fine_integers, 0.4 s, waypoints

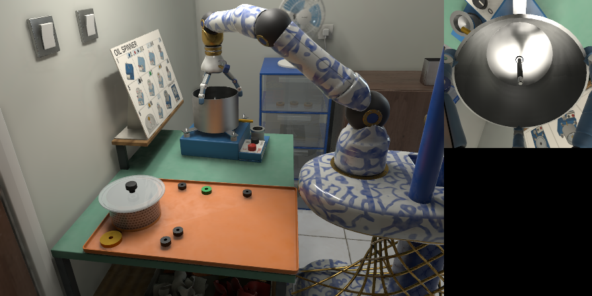R 533 -257 205, 0 0 -100, 99 16 0, 142, tips 0 -89 141, 82 46 138, -77 46 141. Base. Camera 280 945 594, 17 -88 -44, -98 -17 -4
53264,-25744,20485,-20320,-23900,6,14210,0,-8932,14118,8231,4566,13794,-7679,4594,14070,0,0,0

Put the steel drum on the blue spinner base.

53460,-25709,20485,-19959,-24280,30,14210,200,-5015,14992,3238,1482,14864,-3812,2050,14968,-2,-15,-1
